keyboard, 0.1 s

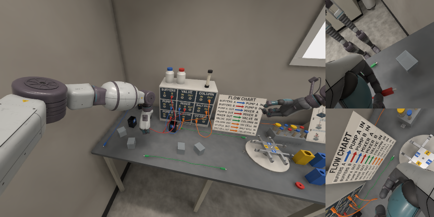R 572 394 558, -91 27 32, 35 91 23, 7, tips 24 39 133, 26 78 136, 8 55 93. L -109 607 613, 8 91 41, 7 -42 91, 0, tips 24 -46 134, 28 -64 136, 9 -54 87. Base. Camera 1536, 0 58 82, 100 0 0

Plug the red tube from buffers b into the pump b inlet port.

R> x1 L> d1 f2 w11 i2 e4 l1
